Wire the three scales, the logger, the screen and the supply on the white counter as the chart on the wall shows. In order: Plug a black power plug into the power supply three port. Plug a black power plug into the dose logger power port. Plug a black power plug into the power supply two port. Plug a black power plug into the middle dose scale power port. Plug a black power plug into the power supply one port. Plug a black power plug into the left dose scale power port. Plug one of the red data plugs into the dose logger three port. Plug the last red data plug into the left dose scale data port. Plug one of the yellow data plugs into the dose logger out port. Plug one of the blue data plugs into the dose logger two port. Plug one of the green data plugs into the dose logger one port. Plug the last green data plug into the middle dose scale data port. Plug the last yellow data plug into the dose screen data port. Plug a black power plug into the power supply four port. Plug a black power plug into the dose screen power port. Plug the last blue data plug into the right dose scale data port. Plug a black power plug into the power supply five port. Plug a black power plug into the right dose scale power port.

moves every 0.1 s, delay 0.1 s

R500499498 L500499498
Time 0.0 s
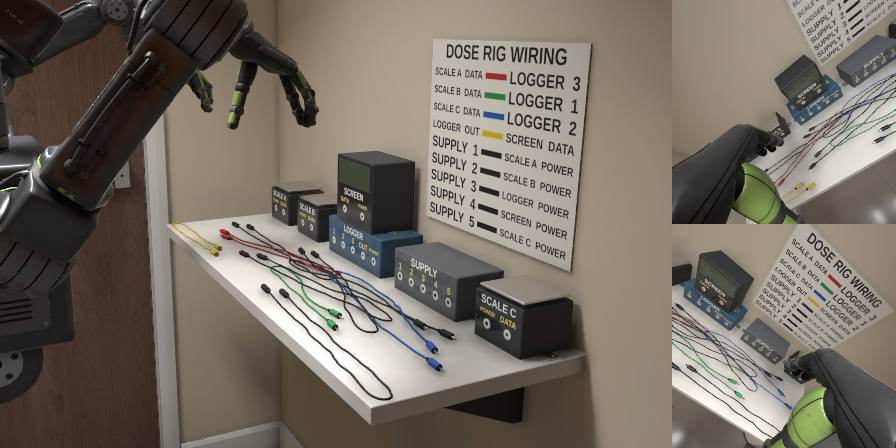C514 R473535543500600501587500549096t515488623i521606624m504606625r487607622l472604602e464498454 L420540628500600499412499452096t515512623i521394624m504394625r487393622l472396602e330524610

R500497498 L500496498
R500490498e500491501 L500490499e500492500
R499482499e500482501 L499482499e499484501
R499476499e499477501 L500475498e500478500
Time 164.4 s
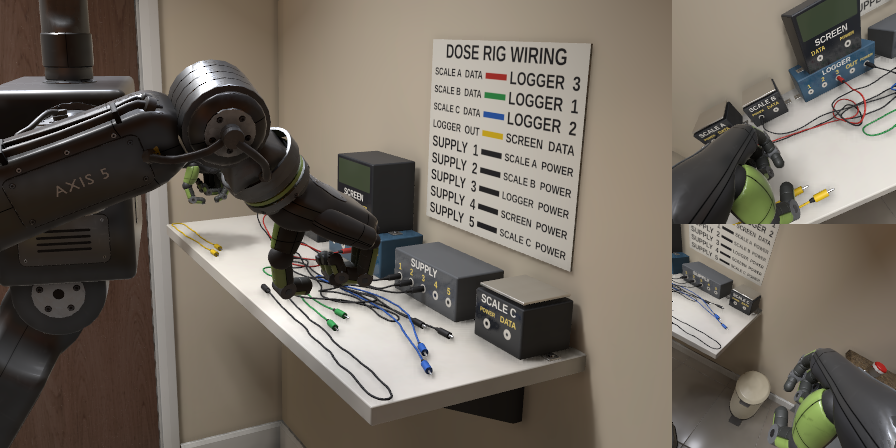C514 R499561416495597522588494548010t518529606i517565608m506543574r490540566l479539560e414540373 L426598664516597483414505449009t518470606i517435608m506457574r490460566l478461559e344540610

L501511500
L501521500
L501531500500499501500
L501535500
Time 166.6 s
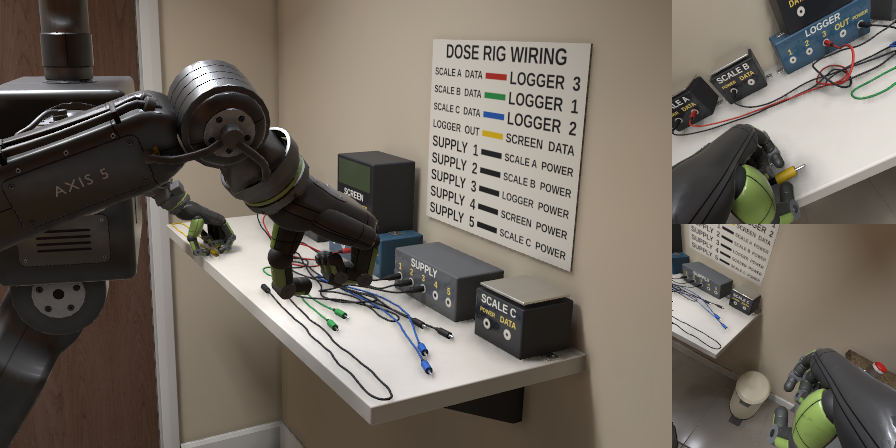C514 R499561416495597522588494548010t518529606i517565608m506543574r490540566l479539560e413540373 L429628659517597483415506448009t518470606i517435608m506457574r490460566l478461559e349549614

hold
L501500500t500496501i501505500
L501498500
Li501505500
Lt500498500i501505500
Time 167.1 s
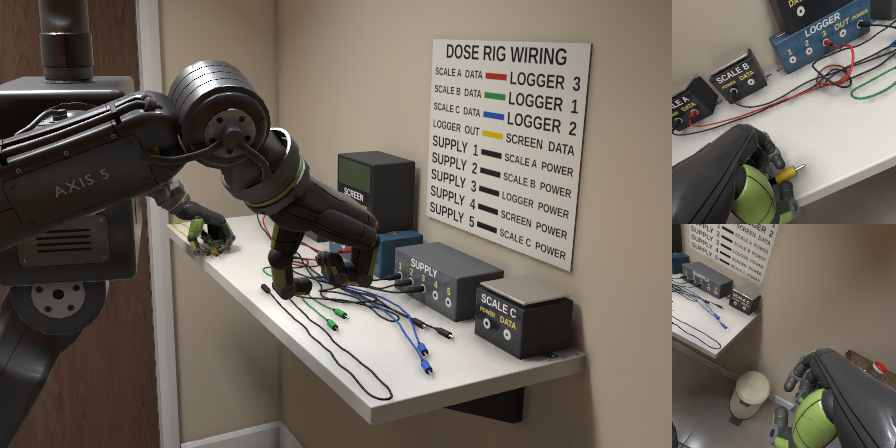C514 R499561416495597522588494548010t518529606i517565608m506543574r490540566l479539560e414540373 L429627659516597483415505448005t518468606i518439608m506457574r490460566l478461559e349548614

Lt500498500i500505500
Li500505500
Lt500498498i500504497
Lt502487492i503513491m500500497r500500498l501500498
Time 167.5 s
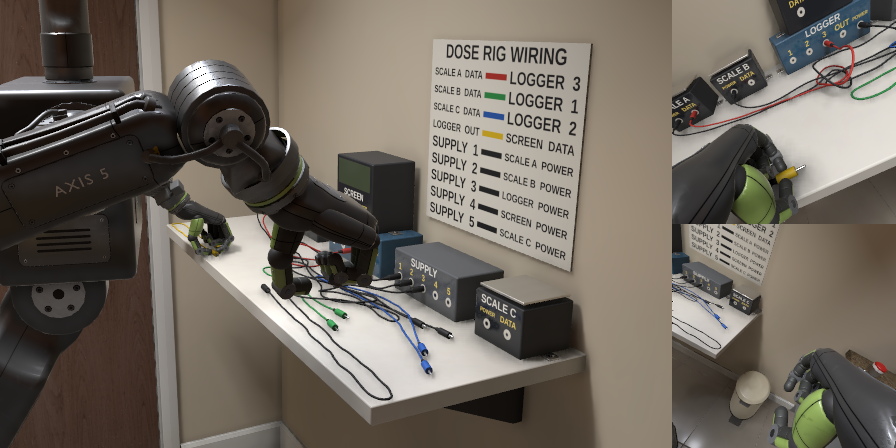C514 R499561416495597522588494548010t518529606i517565608m506543574r490540566l479539560e413540373 L429627659517597483415506448001t518466607i518443609m506457574r490460566l478461559e349549614

Lt503478485i505520484r500500497
Lt503477484i505521483m500500497l501500497
Lt503476484i506523483m500500497r500500497
Lm500500497r500500497l501500498
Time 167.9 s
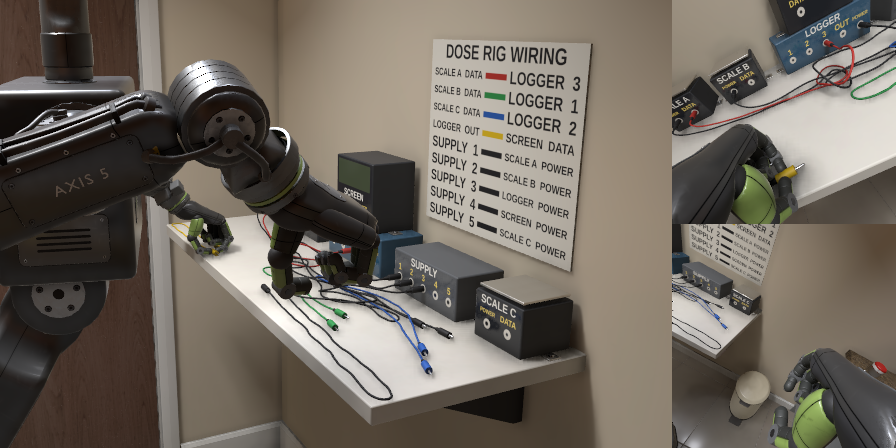C514 R499561416495597522588494548010t518529606i517565608m506543574r490540566l479539560e413540373 L429627659516597483415505448000t518464605i519444607m506457571r490460564l479461557e349549614

L501496500m500500497r500500497l500500498
L502484500m500500497r500500497l500500498
L505471497
L518465488i506523482m500500497r500499497l500499498
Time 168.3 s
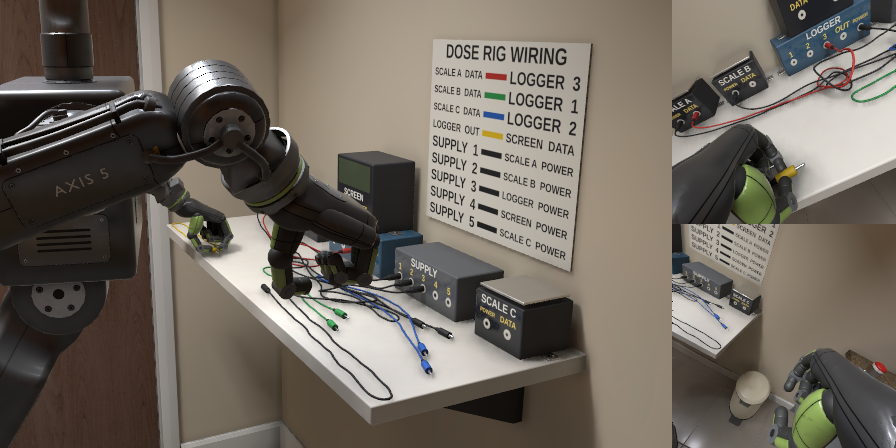C514 R499561416495597522588494548010t518529606i517565608m506543574r490540566l479539560e413540373 L429624660517597484415506448000t518464606i519444608m506457568r490460560l479461555e348547614

L533466480e507474509
L544476474m500500497l500499498e518476516
L550487470e524483520
L551493468m500499498r499499499l500499498e528495521
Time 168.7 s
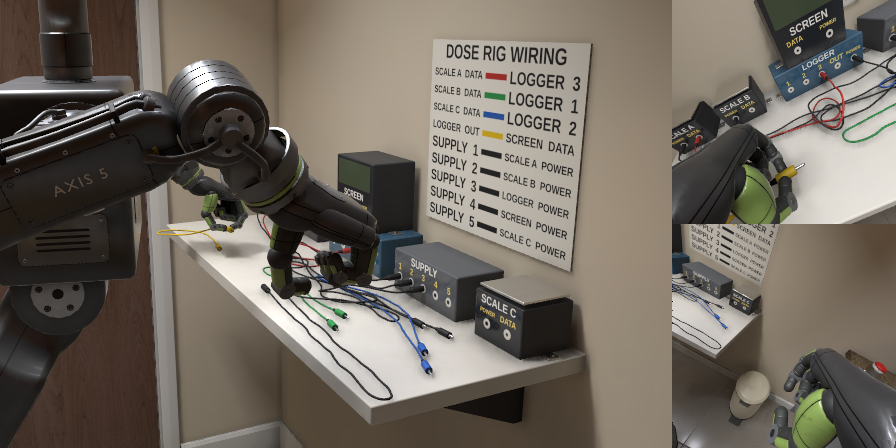C514 R499561416495597522588494548010t518529606i517565608m506543574r490540566l479539560e414540373 L441611652516597484415505448000t518464606i519444608m506456565r490459558l479460553e351536617

L548496470499498500500e526507519
Re500501501 L538498476499489500500e522516514
Re499501500 L529500482499481500500m500499500r500499499e520518511
L526500485499475500500
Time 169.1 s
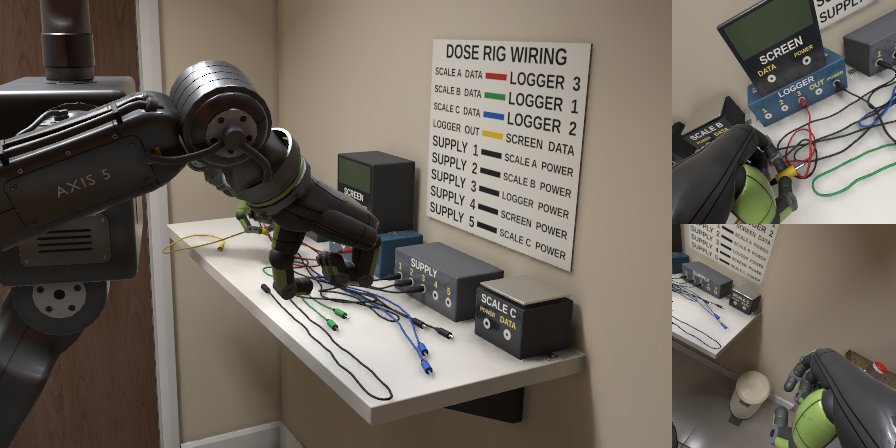C514 R499561416494597522588494548010t518529606i517565608m506543574r490540566l479539560e413541373 L461610640516597483418504443000t518464606i519444608m506456563r490459557l478459551e362538625

L524501486498469501500
L523501486497464500500
L523501486497462500500
L523502486497461501500
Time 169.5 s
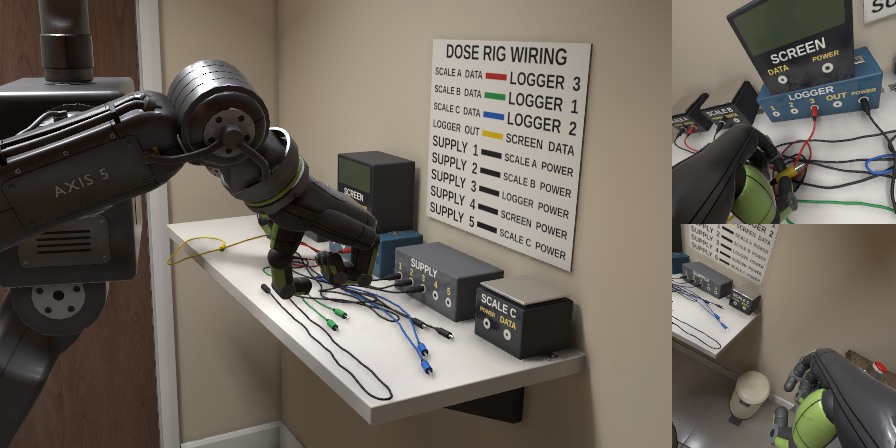C514 R499561416495597522588494548010t518529606i517565608m506543574r490540566l479539560e413541373 L471611633521597489450501413000t518464606i519444608m506455563r490458556l478459551e377541633

L523504486497460501500e580488510
L523505486496460501500e580488499
L526506486496460501500e580491491
L527509487497463502500
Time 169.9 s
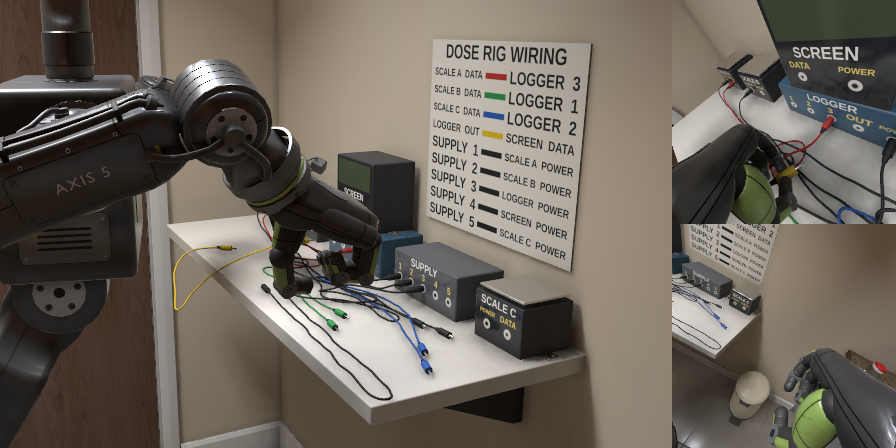C514 R500561416495597522588494548010t518529606i517565608m506543574r490540566l479539560e413540373 L481612628524597498506496400000t518464606i519444608m506455563r490458556l478459551e409537637

L526511493498473501500
L522512499498484501500
L511508502
L502502501
